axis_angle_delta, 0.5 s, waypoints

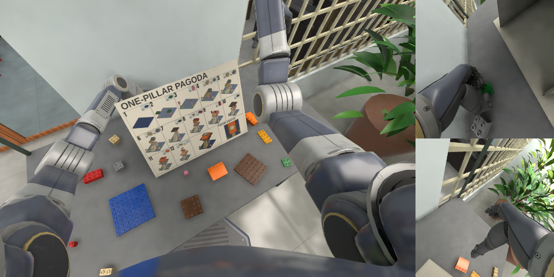R 689 -281 295, 0 0 -100, 58 -82 0, 96, tips 15 -12 123, 21 106 124, 4 106 125, -13 107 122, -28 104 102. L 648 152 4, 0 0 -100, -54 84 0, 12, tips 17 -28 106, 18 -66 107, 6 -43 75, -10 -40 66, -21 -39 59. Base. Camera 103 -8 644, 51 -6 -86, -12 -99 0

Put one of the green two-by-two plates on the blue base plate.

right position: -0.1 0.0 0.0
left position: -0.1 0.1 -0.4; rotation: -0.57 -0.81 0.16 0.1; gripper: 1.2; thumb: 0.1 -0.1 0.0; index: 0.0 0.0 0.1; middle: 0.0 -0.1 0.0; ring: 0.0 0.0 0.1; little: 0.1 0.0 0.0
base: 0.0 0.0 0.0
